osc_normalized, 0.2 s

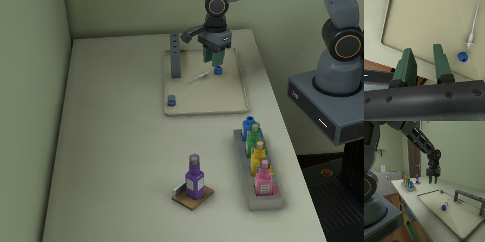R 440 -120 142, 7 4 -100, 32 -95 -2, 29. Base. Camera 1086 1373 1082, -27 -76 -58, -93 36 -3

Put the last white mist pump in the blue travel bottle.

[-0.021, -0.275, -0.104, -0.007, 0.036, -0.032, 0.39, 0.000, 0.000, 0.000]
